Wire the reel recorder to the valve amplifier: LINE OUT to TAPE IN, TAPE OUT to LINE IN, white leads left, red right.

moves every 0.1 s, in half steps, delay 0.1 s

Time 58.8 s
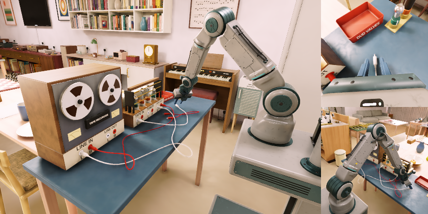C523 R536611529481581556595500531031e560493448

R497520503
R499510501
hold
R501500501
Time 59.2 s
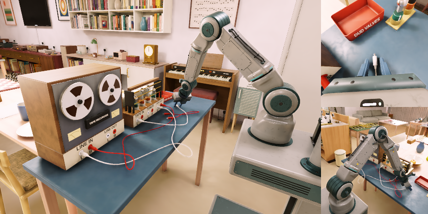C523 R535615530481580556595500531031e558495449

hold
R500500500500500500470
hold
hold
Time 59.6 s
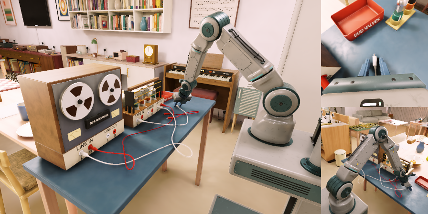C523 R535615530481580556595500531013e558495449

hold
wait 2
R503486497
R504470493
R508444485
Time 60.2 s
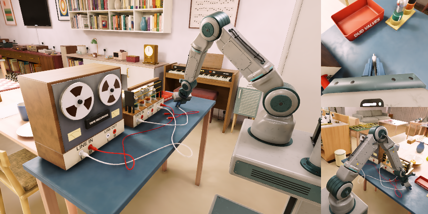C523 R535614530481580556595500531011e559494449

R517430481
R548438470
R577458459499498499500
R579476439497494497500
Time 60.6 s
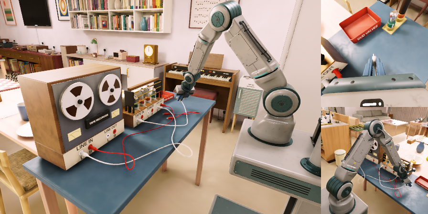C523 R540602526481580556595500531011e567484443

R562484421494492498500
R524480406494488498500
R488470399493484496500
R461464396491482495500
